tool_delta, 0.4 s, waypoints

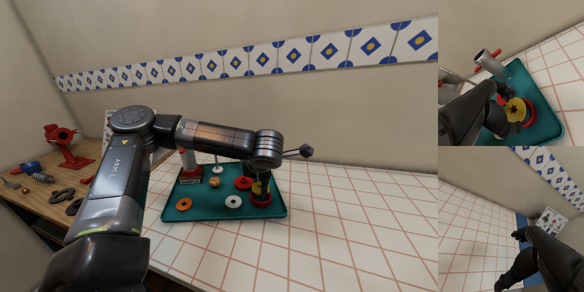R 480 162 62, 0 100 0, 72 0 69, 96, tips 15 -12 123, 21 106 124, 4 106 125, -13 107 122, -28 104 102. L 97 376 417, 0 100 0, 3 0 -100, 52, tips 15 -12 124, 24 -79 125, 6 -79 125, -10 -43 56, -22 -42 51. Head 47 21. Camera 1302, -5 46 89, 99 11 0

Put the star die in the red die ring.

R500500500 L501499507500500535485t500491499i500505500m500504499r500500500l500500500
